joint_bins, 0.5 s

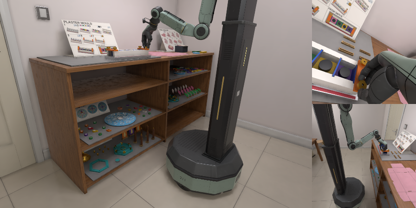R joints -21 0 118 -24 -88 36, 536 103 978, 1 0 -100, 94 -35 1, 18, tips 16 37 148, 31 74 150, 8 74 149, -14 51 68. Torso joints 777. Base. Camera -509 1182 1045, 61 -71 -35, -75 -66 2

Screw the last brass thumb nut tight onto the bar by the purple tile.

128 128 128 128 128 128 77 128 118 129 128 139 129 128 139 129 128 127 132 128 128 128 128
